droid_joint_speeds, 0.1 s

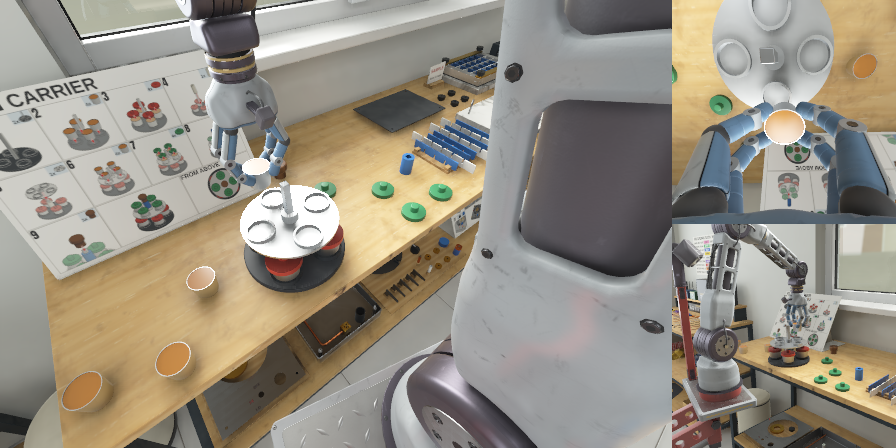R joints -16 9 114 0 57 -88, 725 123 160, 0 1 -100, -24 97 1, 24, tips 19 -19 146, 18 21 146, -18 21 146, -18 -20 146. Torso joints 352. Base. Camera 304 159 462, 62 -26 -74, -39 -92 0

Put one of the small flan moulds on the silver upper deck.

[0.04, 0.01, 0.09, 0.00, -0.09, -0.04, 0.93, 0.000, 0.000, 0.000, 0.000, 0.000, 0.000, 0.000, 0.000, 0.000, 0.000, 0.000, 0.000, 0.000, 0.000, 0.000, 0.00]
